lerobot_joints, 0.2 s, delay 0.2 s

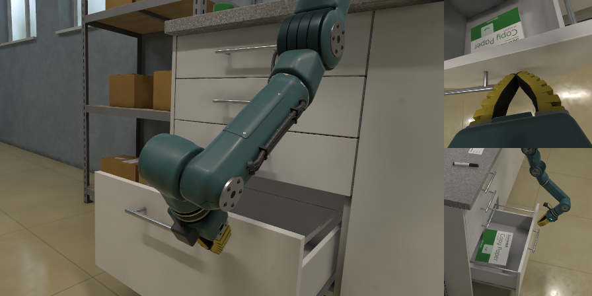R joints -85 -40 50 44 -14 -93 -6, 117 33 386, 18 -63 -75, -98 -13 -13, 0. Torso joints 58. Camera -198 435 640, 60 -78 -14, -79 -62 6
{"j1.pos": -85.0, "j2.pos": -40.1, "j3.pos": 50.5, "j4.pos": 43.6, "j5.pos": -13.8, "j6.pos": -93.2, "j7.pos": -5.7, "grip.pos": 0, "t1.pos": 58.4}

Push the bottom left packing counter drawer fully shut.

{"j1.pos": -85.9, "j2.pos": -38.9, "j3.pos": 49.5, "j4.pos": 42.5, "j5.pos": -13.6, "j6.pos": -93.0, "j7.pos": -4.6, "grip.pos": 0, "t1.pos": 58.5}
